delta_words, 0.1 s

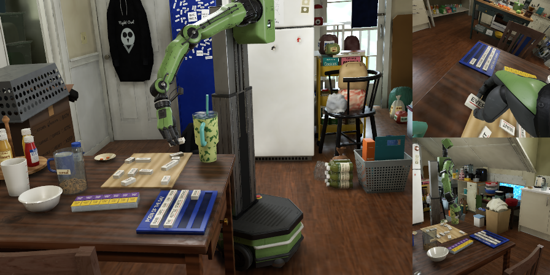R -157 502 1709, 28 94 19, -14 23 -96, 21, tips 15 27 124, 23 64 125, 7 64 125, -10 43 56. Base. Camera 653, -2 28 96, 100 7 0

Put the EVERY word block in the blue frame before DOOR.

R right 1 near 1 tipaway 0 close 15t501512497i500494498m500494498r500500500 B543499465
